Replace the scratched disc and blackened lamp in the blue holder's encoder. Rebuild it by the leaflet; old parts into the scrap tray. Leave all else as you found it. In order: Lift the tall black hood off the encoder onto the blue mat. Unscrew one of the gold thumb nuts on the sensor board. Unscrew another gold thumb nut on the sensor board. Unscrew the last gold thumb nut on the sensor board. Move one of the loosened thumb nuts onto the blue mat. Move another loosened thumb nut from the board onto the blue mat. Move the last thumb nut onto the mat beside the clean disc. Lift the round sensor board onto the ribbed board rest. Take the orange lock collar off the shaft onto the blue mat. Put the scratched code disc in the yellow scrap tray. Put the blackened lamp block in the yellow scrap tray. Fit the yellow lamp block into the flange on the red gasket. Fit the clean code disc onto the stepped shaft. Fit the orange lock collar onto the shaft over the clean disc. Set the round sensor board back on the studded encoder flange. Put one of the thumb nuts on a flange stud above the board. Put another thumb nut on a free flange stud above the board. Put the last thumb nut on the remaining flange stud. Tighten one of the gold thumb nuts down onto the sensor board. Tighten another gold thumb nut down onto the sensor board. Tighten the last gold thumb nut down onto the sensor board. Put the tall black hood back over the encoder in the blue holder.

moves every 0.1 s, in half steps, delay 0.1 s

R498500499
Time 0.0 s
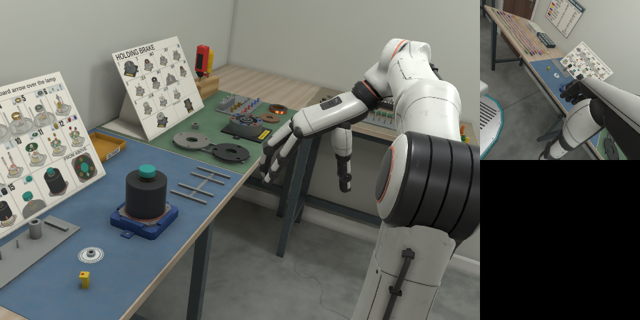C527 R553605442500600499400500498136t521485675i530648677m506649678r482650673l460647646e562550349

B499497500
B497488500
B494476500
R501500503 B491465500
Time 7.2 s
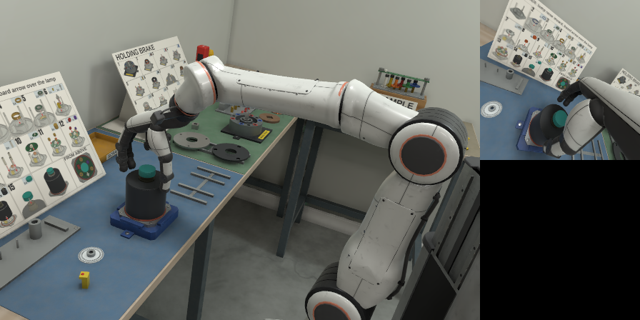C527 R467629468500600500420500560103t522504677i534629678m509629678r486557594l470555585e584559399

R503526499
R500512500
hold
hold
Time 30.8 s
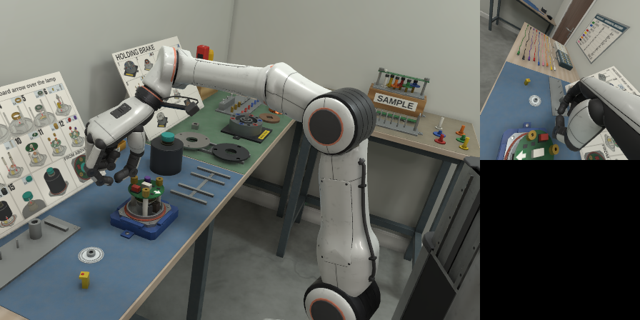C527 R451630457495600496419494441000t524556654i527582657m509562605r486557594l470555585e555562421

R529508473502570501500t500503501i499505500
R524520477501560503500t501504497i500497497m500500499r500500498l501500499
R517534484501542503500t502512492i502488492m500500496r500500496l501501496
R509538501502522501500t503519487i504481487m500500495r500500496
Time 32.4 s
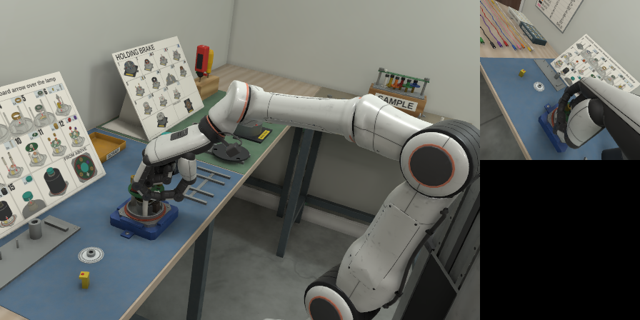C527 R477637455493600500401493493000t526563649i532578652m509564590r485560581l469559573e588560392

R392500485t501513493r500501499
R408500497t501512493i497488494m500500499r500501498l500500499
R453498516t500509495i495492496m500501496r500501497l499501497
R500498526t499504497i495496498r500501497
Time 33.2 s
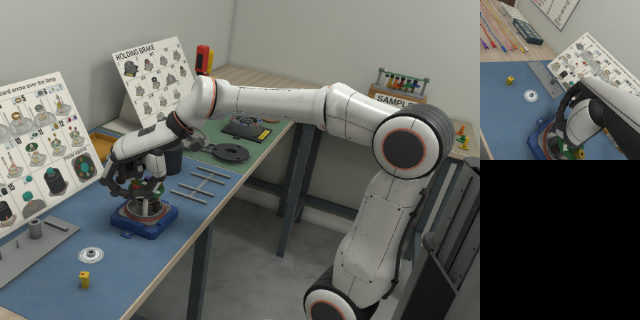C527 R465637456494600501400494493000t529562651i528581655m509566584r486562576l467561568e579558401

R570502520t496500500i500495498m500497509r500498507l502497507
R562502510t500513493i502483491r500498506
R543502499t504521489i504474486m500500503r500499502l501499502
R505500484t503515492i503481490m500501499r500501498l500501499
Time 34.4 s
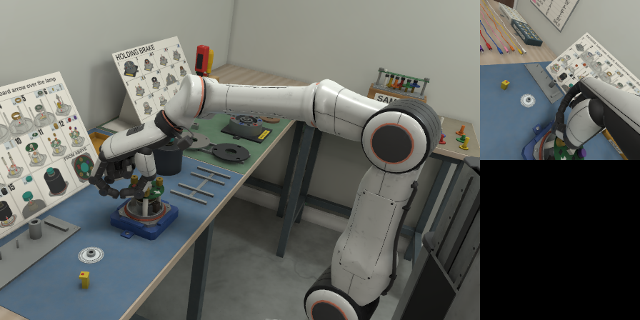C527 R457637455495600499400495493000t530563649i527583656m509565586r486561577l468560570e576558404

R580500519t496506497i503483491m500499504r500499503l501499503
R574500518t498510494i503485491m500501498r500501498l500501499
R569500517t497506497i500490495m500501496l500501497
R562500510t497505497i498492496m500501496r500501497l500501497
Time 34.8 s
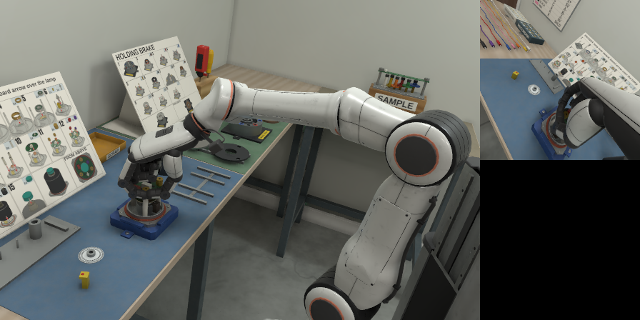C527 R472637458493600500400493493000t528563651i532576653m509564591r486561581l469559573e583559397

R541500490t500513492i499487493r500501497
R522500483t502515491i501485491r500501499
R508500486i498485492l500500501
Ri494488494m500500501r499500500
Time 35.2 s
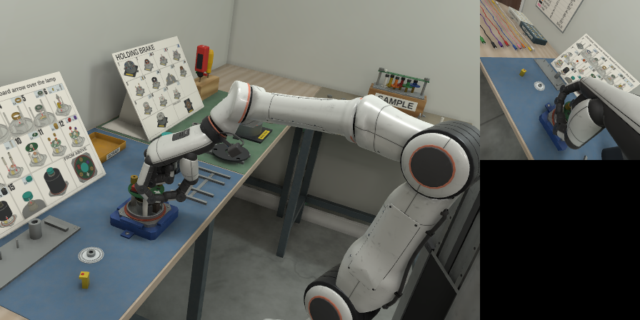C527 R479637455493600500401493493000t524563651i532576653m509564588r486562578l468560571e588560391

Rt504516492i502484492r499500500l501500501
R500500500t505516491i504485491
Rt504513493i503488493m500501498r500501498l500501499
Rt504508495i503492495m500501496r500501497l500501497
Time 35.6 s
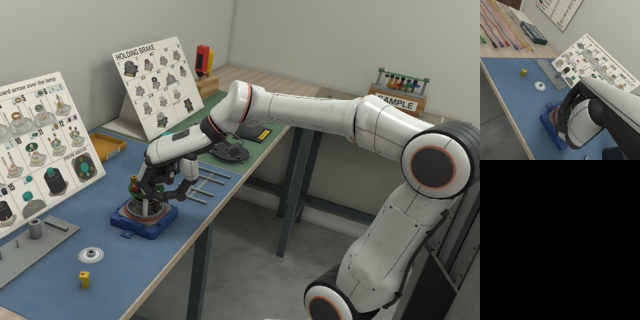C527 R479637455494600500400494492000t522562651i527576654m509564588r485562579l468560572e588560391

R500500500t503503498i502497498r500501497
Rt501499500i497501500m500501497r500501497l500501498
R498500499t500494502i497506502m500502498l499502499
Rt500494502m500499503r500500502l501499503
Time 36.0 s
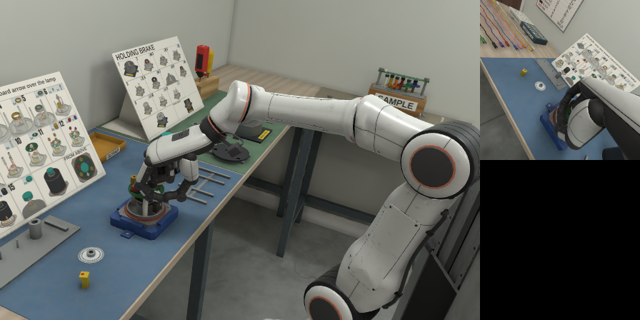C527 R479637455494600500400494492000t523560651i528578654m509566584r486562576l467561569e588560391

R500500500t501497501i500502501m500497508r500498506l502497506
Rt502509495i502491495m500497509r500498507l502496506
Rt503519490i503482490
Rt503519490i503482490m500501500r499500500l501500500
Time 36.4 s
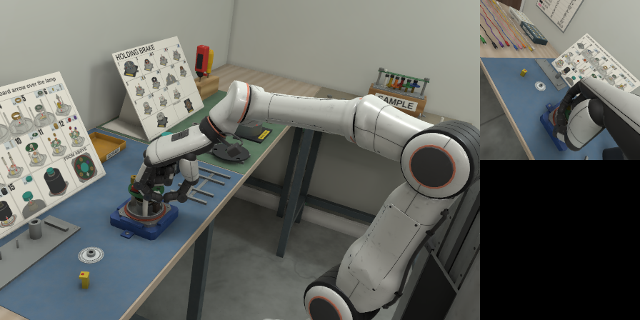C527 R479638455494600500400494492000t525561651i529577653m509563592r486560582l469558574e588560391

R497500501t502512494i499489494m500501496r500501496l501501497
R464500494t502508496i497494497
R422498485t502503499i500498499m500501496r500501497l500501497
R396498482t500498500i496503501m500501496r500501497l500501497
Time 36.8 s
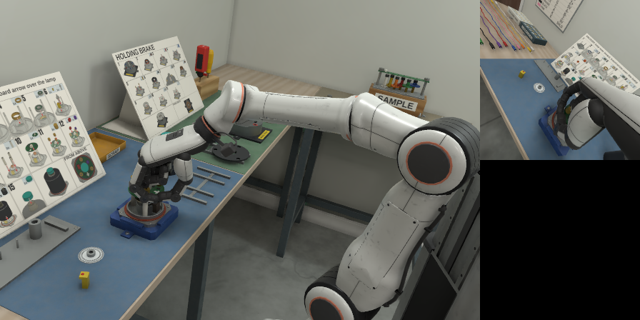C527 R474638454494600500400494493000t524562651i531576653m509564589r486561579l469559572e587560393

R392500488t499493502i497506502m500501496r500501497l499501498
R430500503t500494502i499505502m500500501r500500501l500500501
R477498521t501499501i500501501m500498506r500499505l501499505
R523496524t501510495i502490495m500498508r500498506l502498506
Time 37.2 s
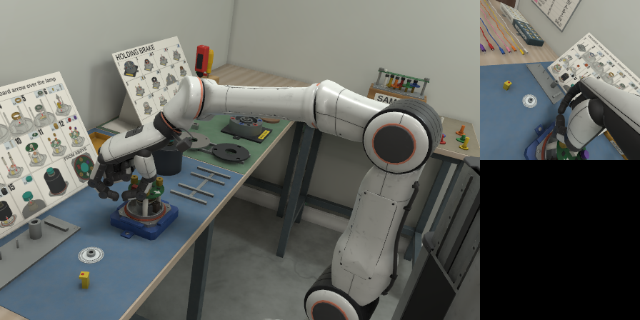C527 R456638453495600499400495492000t526556653i527582656m509565587r486561578l468559571e576558404

R552498518t500518491i502481490m500499505l501499503
R568500516t498514492i502483490m500501499r499500499l501501499
R570500515t497510494i501488493m500501496r499501496l500501497
R569500514t498505497i502493497l500501497
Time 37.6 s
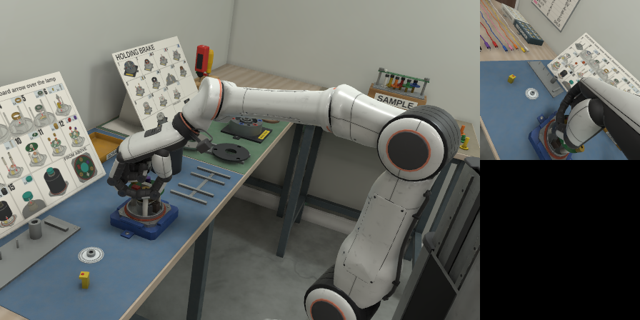C527 R467637456493600500400493493000t528562651i527577654m509564591r486560582l469559574e581558400

R569500514t497501499i501498499m500501496r500501497l500501497
R549500500t498506496i499494497r500501497l500501498
R524500484t501515491i501486491m500500499r500501499l501500500
R475500480t502516491i502484491m500500501r500501501
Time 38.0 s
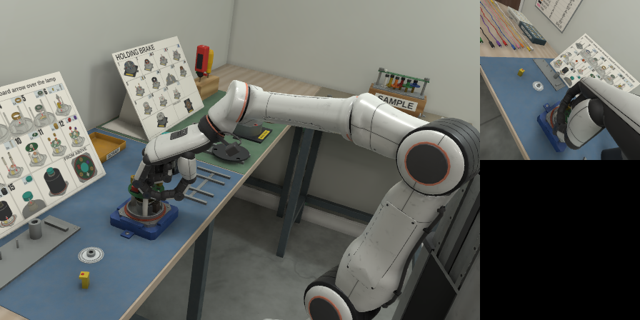C527 R478637457492600500401492492000t525562651i528577653m509565587r486561578l468560570e587560393

R425500480t503516491
R397500484t503517491m500500501l500500501
R392500488i504483491
R430498504t502514493i503487493m500500498r499501498l500501499
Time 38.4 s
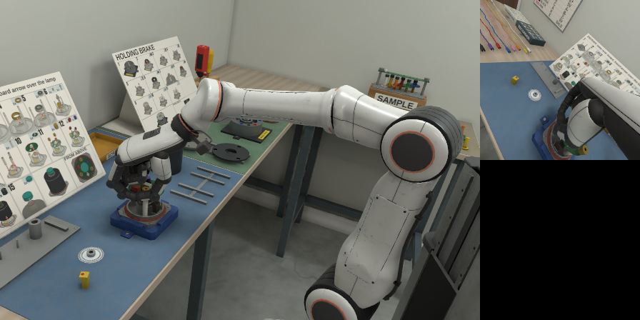C527 R462638453495600500400495492000t525562651i527577654m509564588r486562579l468560572e582559399

R479498522t502509495i503491495m500501496r499501497l500501497
R523496524t501504497i501495497
R554498515t498499499i497500499m500501497r500501497l500501498
R576500514t497491501i497502501m500501498l500502499
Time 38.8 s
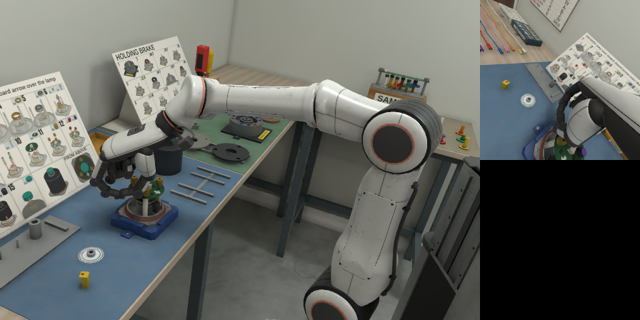C527 R457637454494600499400494493000t527566651i529581655m509565584r485562577l468561569e576558404

R587504523t496488502i499500501m500499504r500500502l501499503
R574502520t497495501i500500501m500498508r500498506l502497506
R568500516t499507496i502490495m500497510r500497507l502496507
R555502499t502518490i503477487m500499505r500498504l501498504
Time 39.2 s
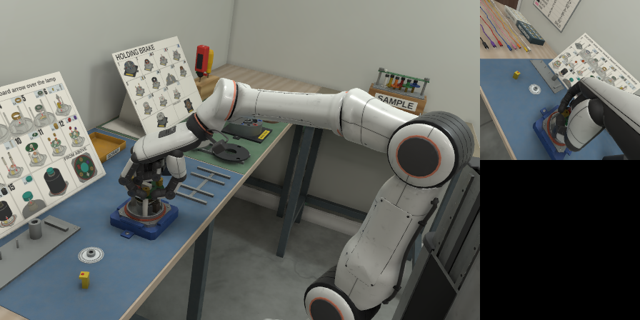C527 R473637457493600500401493493000t525557652i527586658m509564590r486561580l468559573e584559396

R533500481t503519490i503477486m500500501r500500499l501500500
R516500482t502514493i503484491m500501497r500501497l500501497
R506500490t502510495i503489494m500501496r500501496
R501500498t501505497i502494497m500501496r500501497l500501497
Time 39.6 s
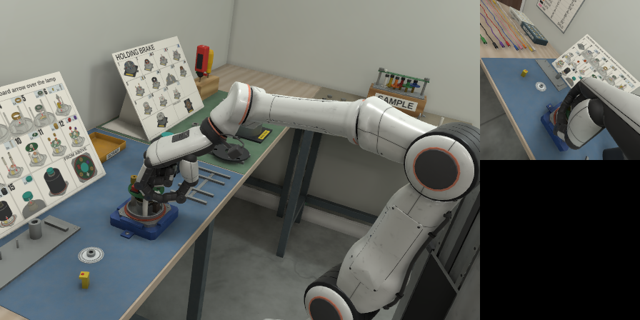C527 R480638454493600500401493493000t525562650i527577653m509564591r486560581l469559573e589560391

Rt501500499i502498499m500501496r500501497l500501497
R499496502t499496501i499503501m500501496r500501497l500501497
R493474512t499493503i498505502m500501498r500502498l500501499
R485446528500502500500i499505502m500499504r500500503l501499503
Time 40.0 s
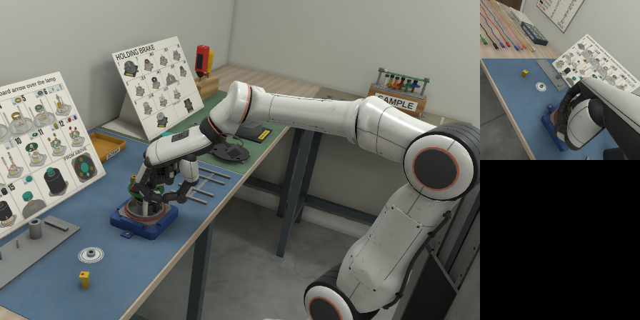C527 R479637454494600500400494492000t525559651i528579655m509565586r486561577l468560569e589560391

R483452546500518500500t501504499i501496498m500498508r500498506l502498506
R485476559500538500500t503515493i503485493r500498506
R494494548500550500500t504522488i504480488m500500502r500499502l501500502
R506498528500554500500t503516491i502485491m500501497r499501498l500501498
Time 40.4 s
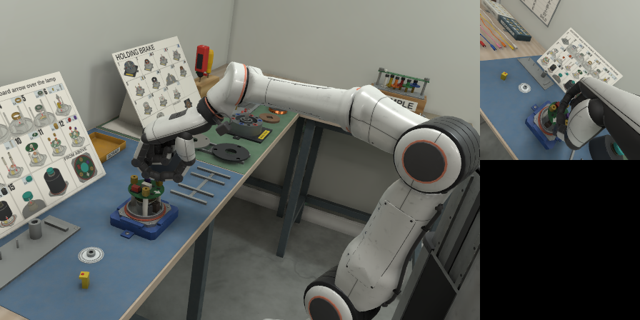C527 R476629465494600500401494512000t525561651i529576653m509563593r486560583l469558575e586560393

R515498514502554501500t502510494i502490494m500501496r499501496l500501497
R517500506503550502500t501506497i502495497m500501496l500501497
R515500502503548499500t501501499i501500499m500501496r500501497l500501497
R514502500503542499500t500496501i499504501m500501496r500501497l499501497
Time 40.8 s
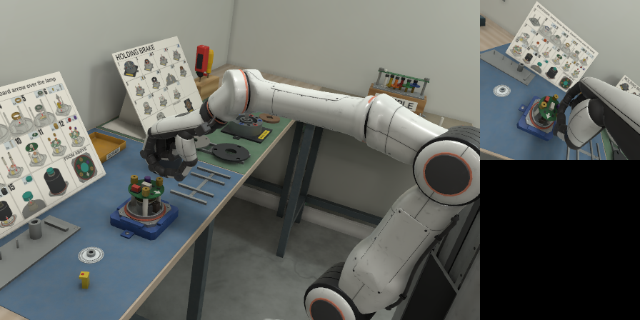C527 R479629468494600502413494549000t525561651i528577653m509565588r486561579l469559572e592561390

R509502501503526499500t500493503i499506503m500501498r500502498l499501499
Rm500499504r500500502l501499503
Rt501504499i501496499m500497508r500498506l502498506
Rt502515492i502485492l502498505
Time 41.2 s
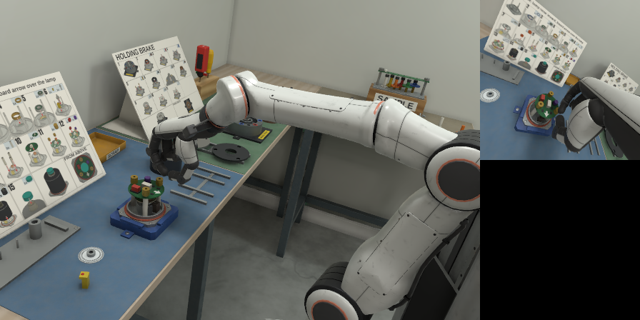C527 R480629468495600504422493562000t525555653i527582656m509564588r486561579l468559572e596562389

Rt503522488i503479488m500499502r500499502l501500502
Rt502516491i502485491m500501497r500501498l500501498
R499498502500508500500t502510495i502491495m500501496r500501496l500501497
R493498507500526500500t501505497i502495497m500501496l500501497
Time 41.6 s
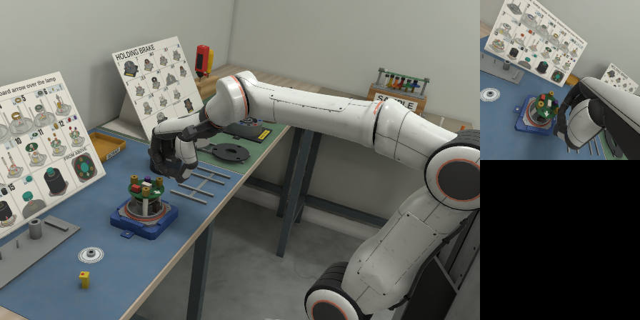C527 R480629468495600504422494563000t524561650i527576653m509563591r486561581l469559574e596562389

R495498509500542500500t501501499i501499499m500501496r500501497l500501497
R511500505500552500500t500496501i499504501m500501496r500501497l500501497
R524504499502550501500t499493503i498506503m500501498r500502498l500501499
R527516491503532499500m500499504r500500502l501499503
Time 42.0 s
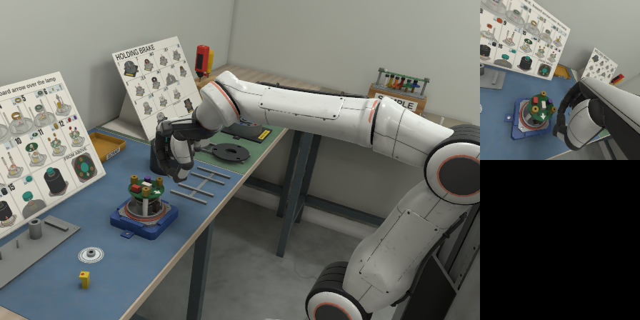C527 R482629470496600505447493584000t525559651i528579654m509565585r486562577l468560570e597562392

R522528488501514498500t501504499i501496499m500498508r500498506l502498505
R511540493t502516492i503485492l501498505
R496542495t504522488i504480488m500500502r500499502l501499502
R478526486t503516491i502486491m500501497r499501498l500501499
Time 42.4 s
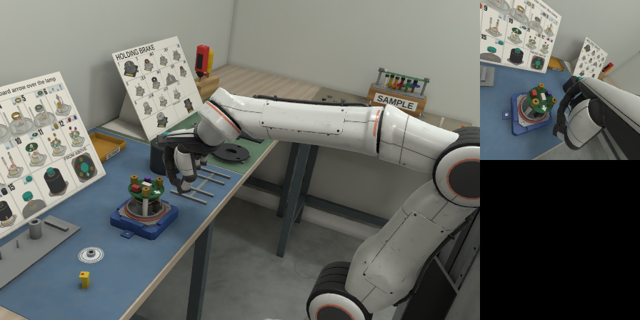C527 R485636468496600507456493589000t525561650i529576653m509563593r486560583l469558575e600562393

R466506491t502510495i502491495m500501496r499501496l500501497
R466498521t502505497i502495497m500501496l500501497
R461498549t501501499i501500500m500501496r500501497l500501497
R454502559t500496501i500504502m500501496r500501497l500501497
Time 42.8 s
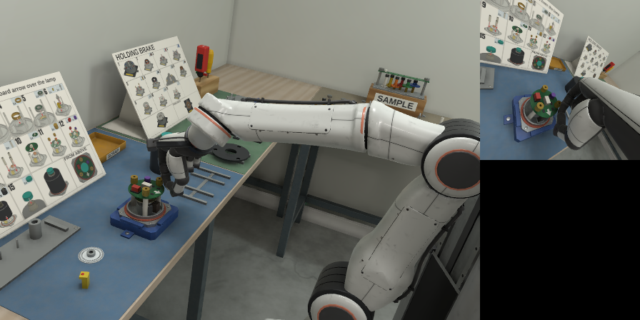C527 R481637470496600507457493590000t524561651i527576653m509564588r486561579l468559572e595561396

R450500558t499494502i499508503m500501498r500502498l500501499
R452500555t502498501i500503501m500499504r500499503l501499503
R466500552t507512496i502492496m500498507r500498505l502498505
R493500538t509522490i503482490
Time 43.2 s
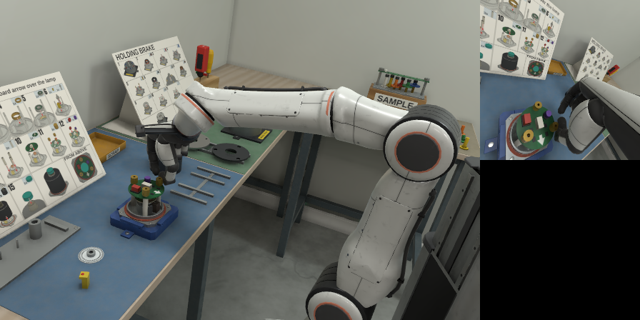C527 R472638483497600505455494589000t519554653i527581655m509564588r486561579l468559572e582559400

R521498511t509523489i503482490m500500501r500500501l501500501
R545498462r500501498l500501499
R557496423m500501498
R556496403t506515492i504486492m500501498r499501497l500501498
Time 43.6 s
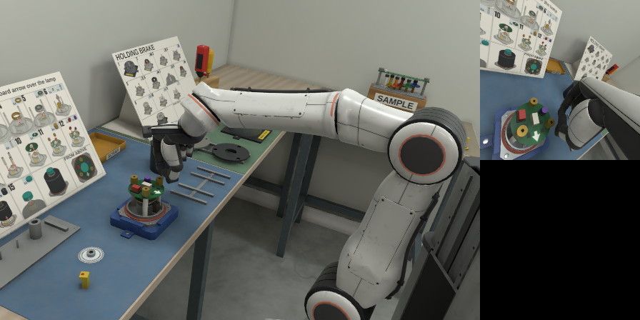C527 R477638480496600506455493589000t521562651i527576653m510564591r486561581l469559573e584559399

R538500415t505510495i503490495m500501496r499501497l500501497
R503500450t504505497i502495497m500501496r499501497
R475500491t503501499i501499499m500501496r500501497l500501497
R464500527t502496501i499505502m500501496r500501497l500501498
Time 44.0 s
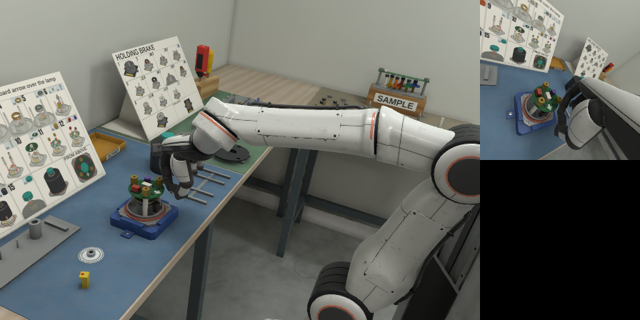C527 R483637466496600508457491590000t522561651i528574653m510565586r485562577l468560570e599562394

R457500554t502495502i499510503m499500500r500501499l500501500
R452504562m500498505r500499504l501498504
R453504558t501499501i500505502m500497509r500498507l502497506
R457502558t503512495i502490495m500498508r500498507l502497506
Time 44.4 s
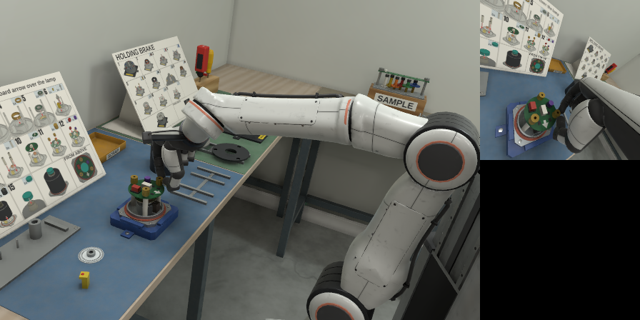C527 R476637477496600506456493590001t520551654i527582656m509564588r486561579l468560571e589560397

R466498554t508524488i503481489m500500504r500499503l501499503
R492498540t508524488i503482490m500501499r500500499l500501499
R519496512t506516492i500489494m500501496r500501496l500501497
R545498462t506510495i501493496l500501497
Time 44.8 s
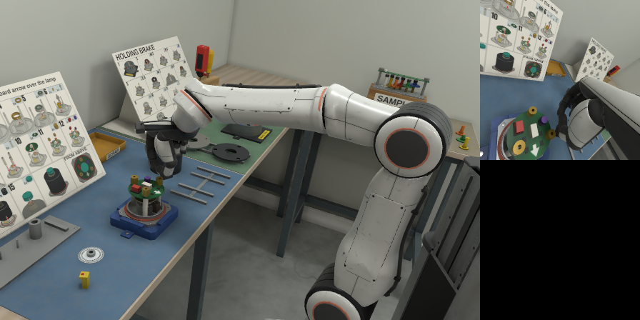C527 R472638486497600506455494589000t519561650i527575652m509564592r486560582l469559574e580558402

R556496422t506506497i502497498m500501496r500501497l500501497
R555498404t505501499i501501500m500501496r500501497l500501497
R538500415t502496501i498506503m500501496r500501497l500501497
R503500450t502493502i498508504m500501498r500502498l500501499
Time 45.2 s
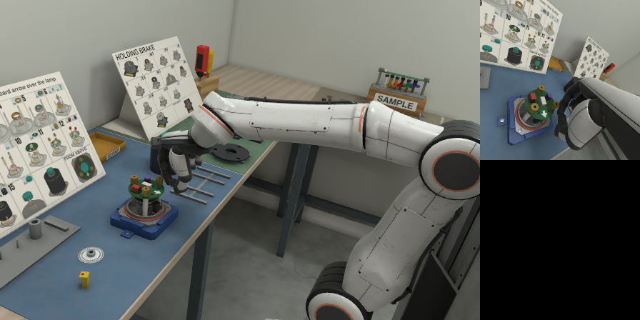C527 R483637470496600507456491589000t522560651i529576653m509565587r486561578l468560570e595561394

R476500492i499506503m500499504r500500502l501499503
R466502528t502504498i501496498m500498508r500498506l502498506
R461502551t503515493i503487493m500498507
R457500558t504522489i504482489m500499502r500499502l501500502
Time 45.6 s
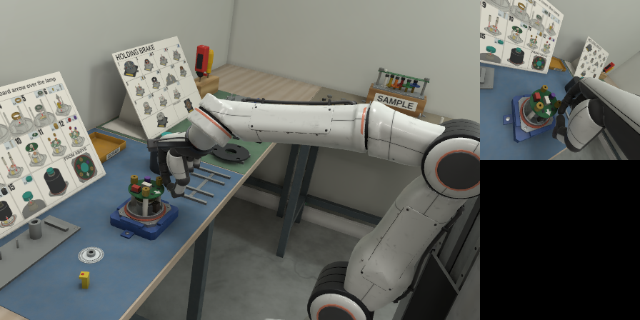C527 R481637471496600507457492590000t524558651i528576653m509563592r486560581l469558574e595561396

R451498557t503517491i502487492m500501497r499501498l500501498
R454500556t503515492i502489494m500501496r499501496l500501497
R466500552t505517490i504486492m500501496l500501497
R490498539t505518490m500500498r500501498
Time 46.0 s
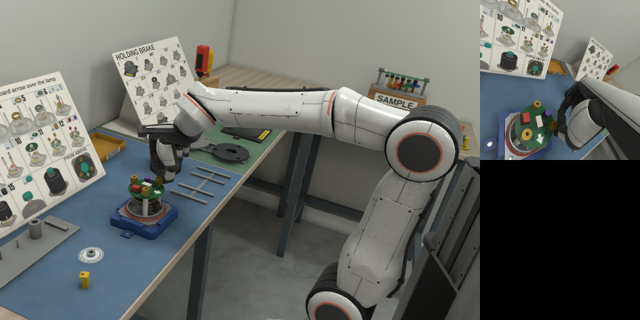C527 R473637483497600505455494589000t523561651i528575653m509564589r486561580l469559572e583559400

R518500509i503485491
R543498461m500500501l501500500
R547498440
R527498460t505517491i503486492m500501500
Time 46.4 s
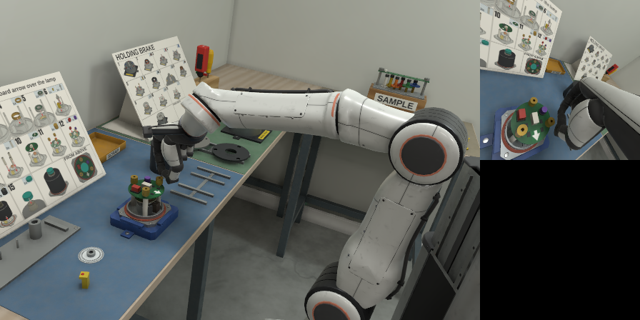C527 R477637481496600506456493589000t523561652i527575653m509564589r486561579l469560571e585559399

Rt504512493i502490494m500501497r500501497l499501498
Rt504507496i502494497m500501496
Rt503502498i501499499r500501497l499501498
Rt501498500i499504501m500501497r499501497l500501498
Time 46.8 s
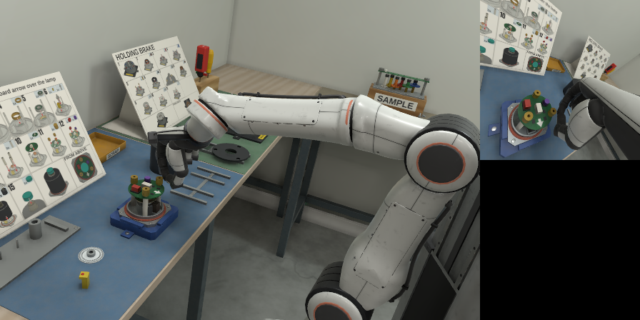C527 R479638478497600507456493589000t523561652i529575653m509565585r486562576l467561570e590560396

R502498497t501495502i499506503m500500501r499501500l501500500
R517498466m500498505r500499504l502498504
R534498429t501504498i500496498m500497509r500498507l503497507
R521498435t502515492i502486492r500498506
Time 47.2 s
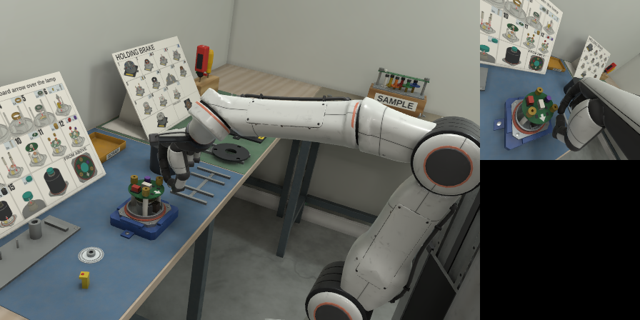C527 R482637473497600507456493589000t524556653i527581656m509564588r486561578l468560571e592560395

R491500469t503521488i503480488m500500502r500499502l501499502
R471502513t503517491i503485491m500501498r500501498l500501498
R466504543t502511495i502490495m500501496r500501496l500501497
R466504559t502506497i502495497m500501496l500501497
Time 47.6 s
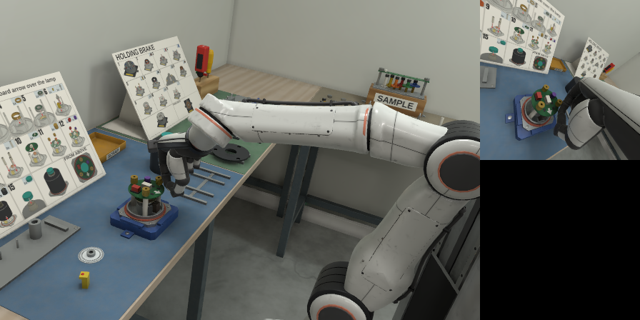C527 R481637469496600507456492590000t523562651i527576653m509564591r486560581l469559573e596561395

R463502560t501501499i501499499m500501496r500501497l500501497
R456502555t500496501i499504501m500501496r500501497l499501497
R461500556t502501499i500499499m500501499r500502498l500501499
R482500545t504511494i502489494m500499503r500500502l501499502
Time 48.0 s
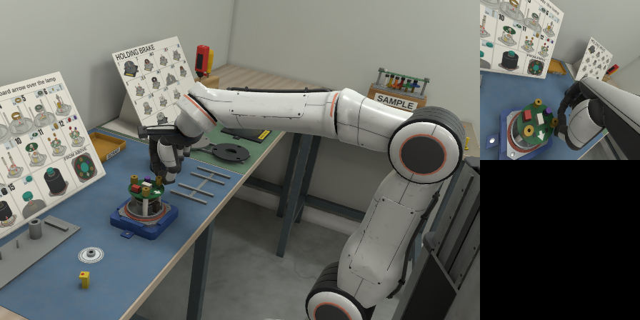C527 R473637482497600505456494589000t522560651i528578654m509565586r486562577l468560570e584559399

R505500526t506518490i503483490
R531498484t504517491i502484491r499499502
R550498439
R556498410t505517492
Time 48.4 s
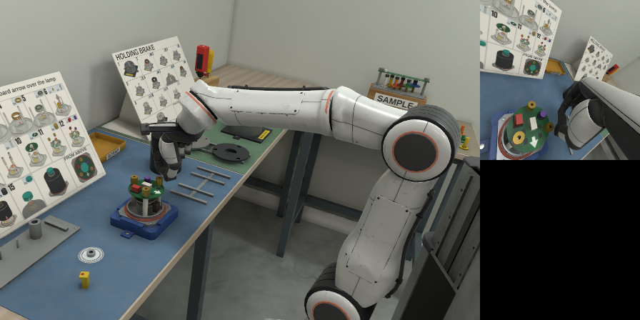C527 R476638483497600506456493589000t523562650i527576653m509564589r486561579l468559572e582559400

R552500405t504513493i503487493m500501497r500502498l500501499
R522500434t504509496i503492496m500501496r500501497l500501497
R489500472t503504498i502496498r500501497
R471500513t502499500i500501500m500501497r500501497l500501498
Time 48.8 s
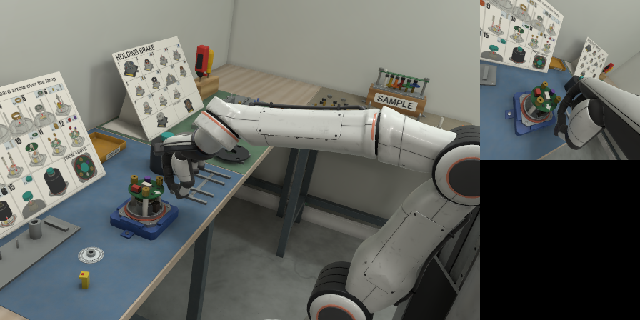C527 R484637467496600508456491589000t523562651i529576654m509565586r486562577l468560570e599562394

R465502544t501494502i498506502m500502498l499502499
R460504560t501495502m500499503r500500502l501499502
R460502560i499506503m500498507r500498505l502497505
R459502559t501501500i500502502m500497509r500498507l502497507
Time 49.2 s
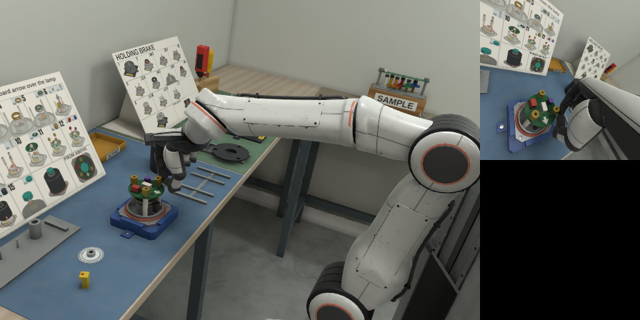C527 R477637475496600506456493589000t524556653i527580655m509565586r486562577l468560570e591560397

R463502560t504513494i502490495m500498507r500498506l501498506
R484502549t505521489i503481489m500500503r500499502l501500502
R511500535t505520489i503482489m500501499r500500498l501501499
R519498519t504514493i503488493m500500496r500501496l501501497
